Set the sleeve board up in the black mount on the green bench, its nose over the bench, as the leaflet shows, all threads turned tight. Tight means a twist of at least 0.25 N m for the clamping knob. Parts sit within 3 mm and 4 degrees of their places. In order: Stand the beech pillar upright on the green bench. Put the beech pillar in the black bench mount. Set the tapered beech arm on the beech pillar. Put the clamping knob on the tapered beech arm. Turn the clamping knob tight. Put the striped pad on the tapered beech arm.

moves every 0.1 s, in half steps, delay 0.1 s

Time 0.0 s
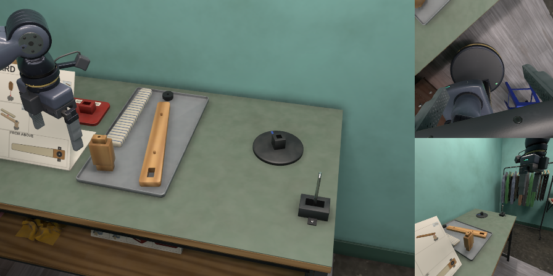C540 R416658436500600500581500442110e340614404

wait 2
Re498492499
R500502500e498484499
Re497478498
Re497474498
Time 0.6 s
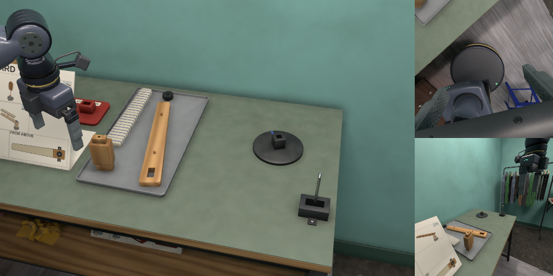C540 R416658436500600500581500442110e340611404

Re497468498
Re497464498
Re497460498
Re498460499
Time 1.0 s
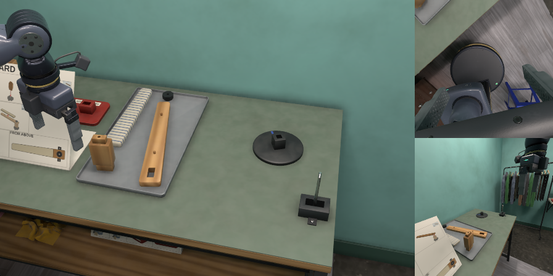C540 R416658436500600500581500442110e339603403

Re500458500
Re500458500
Re502460501
Re502464501
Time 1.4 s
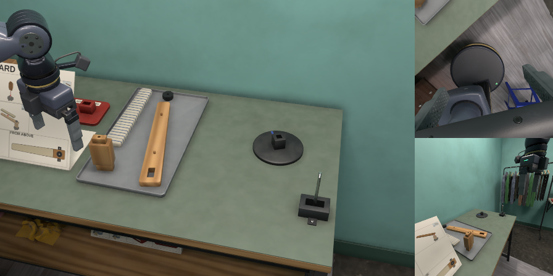C540 R416658436500600500581500442110e339594404

R501498498e502468501
Re502472501
R500498500e502480501
Re502488501
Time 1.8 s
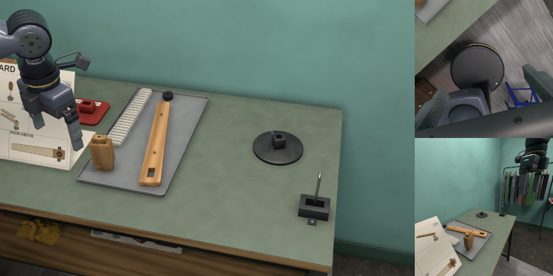C540 R416658436500600500581500442110e340588404

hold
hold
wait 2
B501499501
B505495504
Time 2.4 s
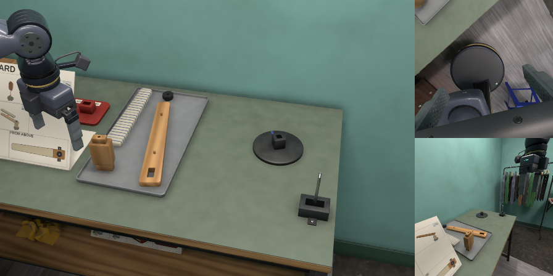C540 R416658436500600500581500442110e340588404

B512488509
B519480515
B526474520
B532468525
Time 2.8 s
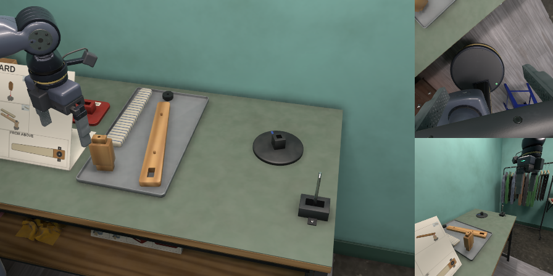C540 R423658441500600500583500444110e350588406

B537464528
B542459532
B545456534
B547454536
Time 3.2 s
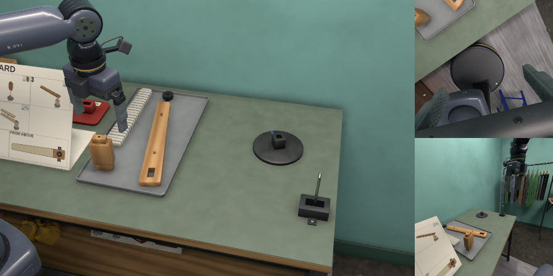C540 R441658454500600500588500452110e372588413

B549453538
B550452538
B549453537
B547455536
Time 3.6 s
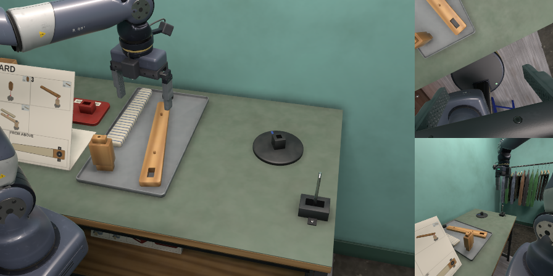C540 R463658472500600500593500462110e399588424

B543458533
B540461531
B534466526
B528472522
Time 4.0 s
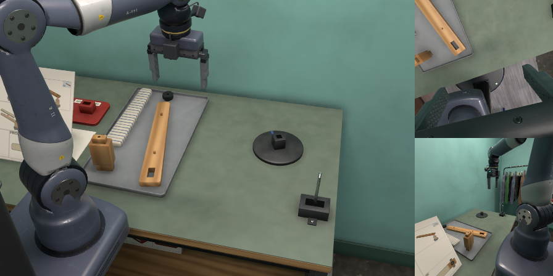C540 R481658492500600500596500472110e419588435

B523477518
B516484513
B509491507
hold
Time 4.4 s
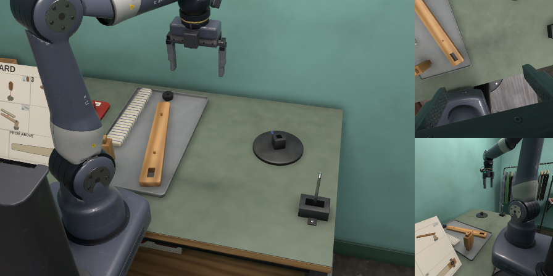C540 R487658500500600499597500476110e427588441

hold
hold
hold
hold
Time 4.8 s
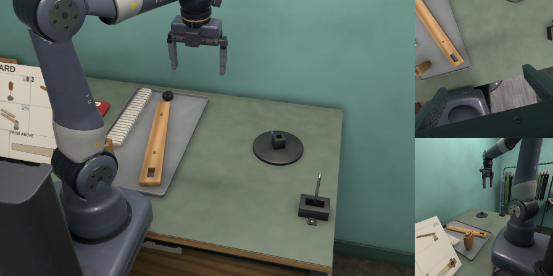C540 R486658500500600500597500476110e427588440

R481512504500496500500
R459524507500488500500
R436538511500470500500
R420548512500452500500
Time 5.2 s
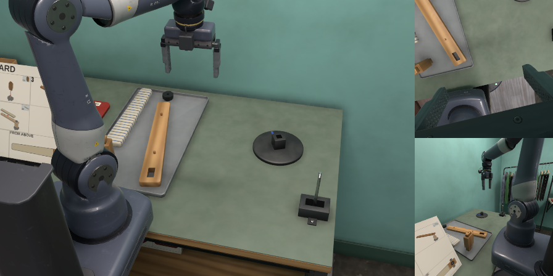C540 R478663501500600499599500487110e425588438

R410556515500442500500
R402560518500436500500
R402562518501434502500
R402564518501434502500
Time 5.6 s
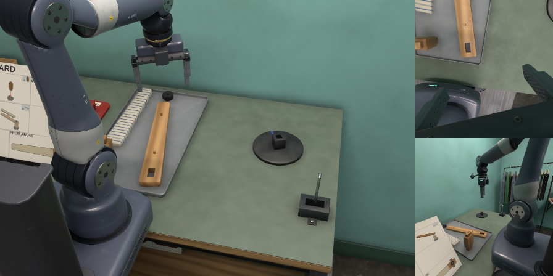C540 R458675505501600499595500532110e423588434

R402566518501434502500
R404566517501434502500
R407566517501434502500
R407568517501434502500
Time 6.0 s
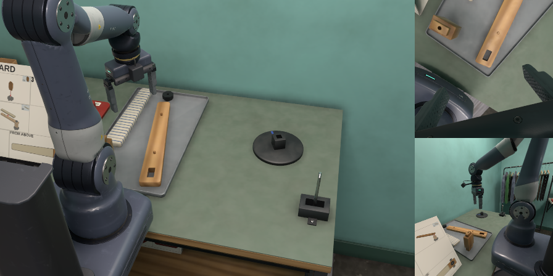C540 R437690508501600500568500574110e425588437

R408572519501434502500
R411572516501436502500
R420572515498442501500
R433570513498450501500
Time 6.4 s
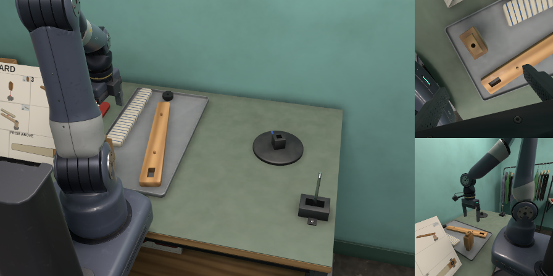C540 R419705512501600500527500596110e424589451

R453562509501466502500
R472548505501482502500
R490526503
R498508501
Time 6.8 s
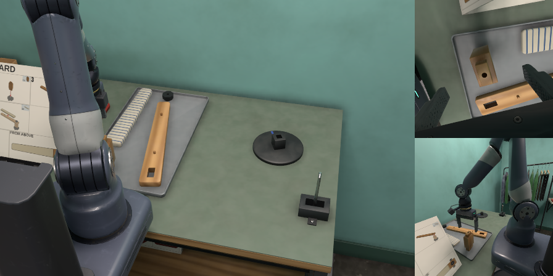C540 R411716513501600499510501599110e421591461

hold
hold
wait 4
R503516498
R505536497
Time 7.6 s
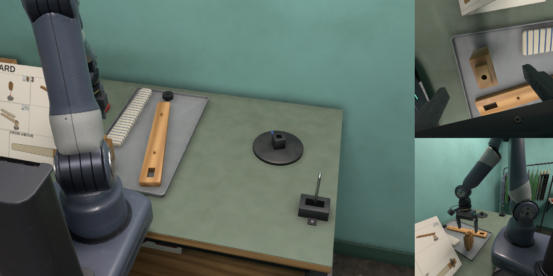C540 R411717513500600500510500599110e421591463

R505546497
R503546498501500502500
R502546499
R502546499
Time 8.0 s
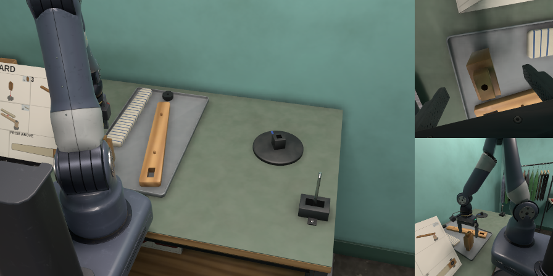C540 R412727513499600500511500599110e419594472

R502542499
R502534499
R502518499
R500504500
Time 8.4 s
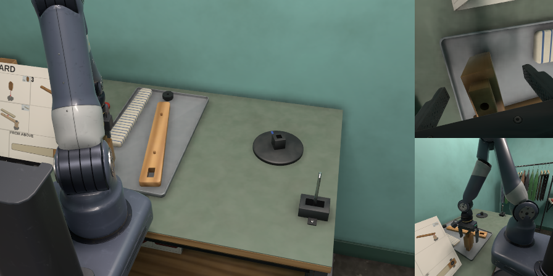C540 R412734513500600500511500599110e418598480

hold
hold
R502498499500500500460
R502498499500500500460
R502500499500502500460
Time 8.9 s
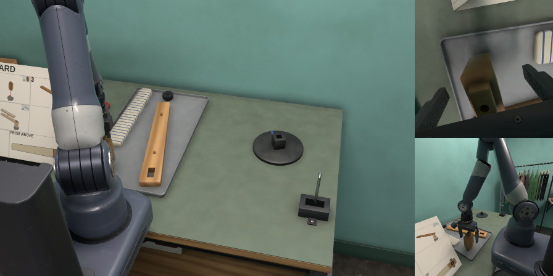C540 R412734513500600500510500599101e418598480

R502500499500502500460
R502500499500500500460
R502498499500498500460
R502498499500500500460
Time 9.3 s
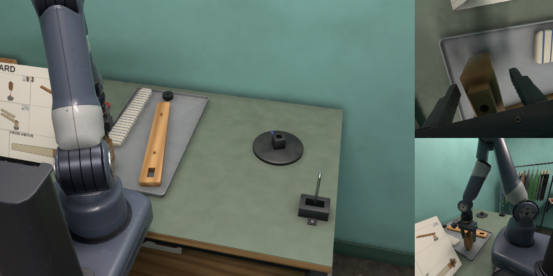C540 R412734513500600500511500599065e418598480

R500500500500500500460
R500500500500500500460
R500500497500500500460
R500498497500500500462
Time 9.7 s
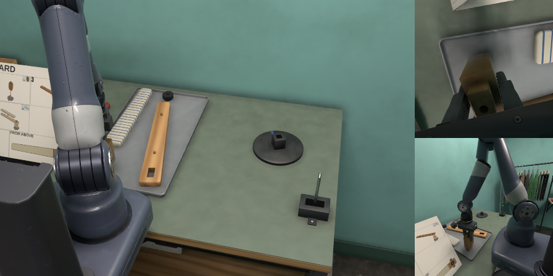C540 R412734513500600500511500599036e418598480

hold
R503496500
R504482499
R509466496
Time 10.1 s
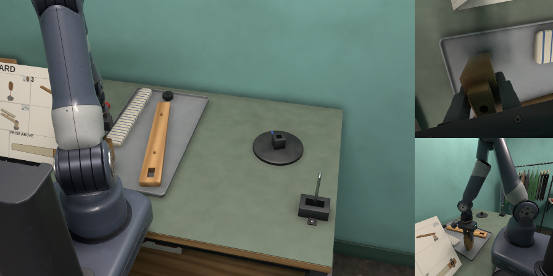C540 R412733513500600500511500599036e418597478

R527456490
R550454484
R575454478500502500500
R591456472
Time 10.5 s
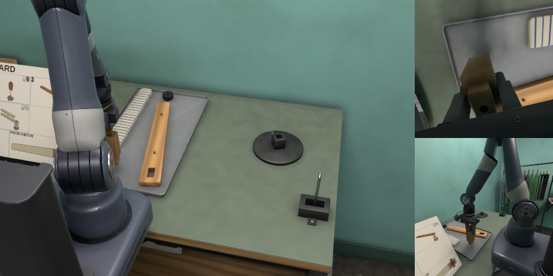C540 R422724510499600500511500599036e424592467

R597458471502502499500
R600460471500504497500
R601464470
R602468471499502498500
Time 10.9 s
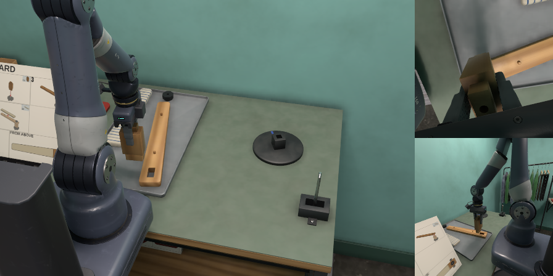C540 R443715504500600501513500599036e430589454

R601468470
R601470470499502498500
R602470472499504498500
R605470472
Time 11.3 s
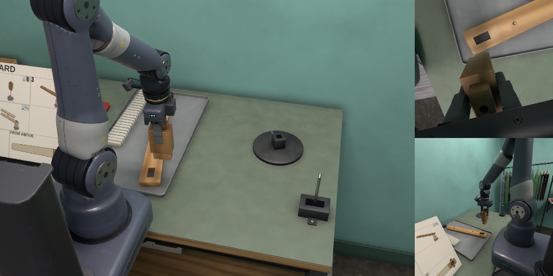C540 R465709497499600500516500599036e432589449

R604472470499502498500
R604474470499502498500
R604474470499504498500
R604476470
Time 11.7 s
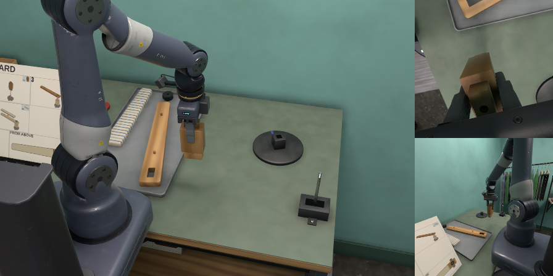C540 R486703491499600500518500598036e438589449

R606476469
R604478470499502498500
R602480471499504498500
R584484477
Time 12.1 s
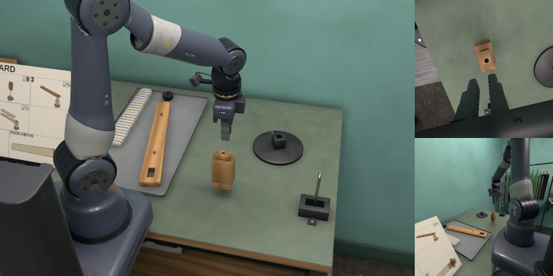C540 R509698485500600500519500598007e448591451

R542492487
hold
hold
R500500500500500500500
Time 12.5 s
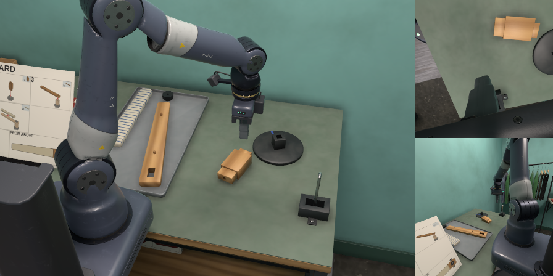C540 R514697483500600500520500598000e451592451

hold
hold
R498510511500508497540
R499522520499518496540
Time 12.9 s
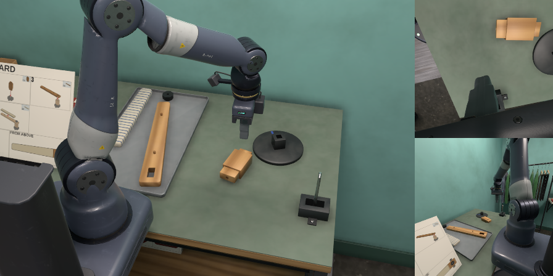C540 R514698484500600500522500598000e451592452

R501530526497530492540
R502532528495540489540
R500536532494550487540
R502540533492558486540
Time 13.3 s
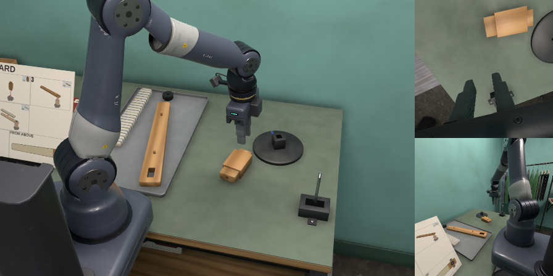C540 R515705490507600495548501588035e454594457

R502544533490564485540
R500542534490564485538
R499542533486564488500
R498544531486564490500
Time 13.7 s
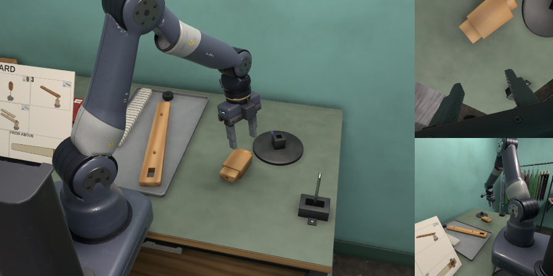C540 R515714497512598482583501556071e460600468

R498544531485564493500
R496544532485564493500
R495542531484564494500
R493544532483564497500
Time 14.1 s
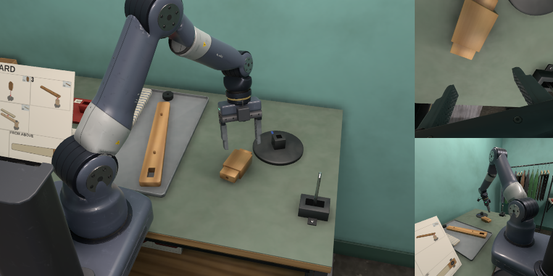C540 R514724504504594466599500512082e468610481

R492544530483564500500
R491542529482560503500
R491540526485554503500
R493534522490544503500
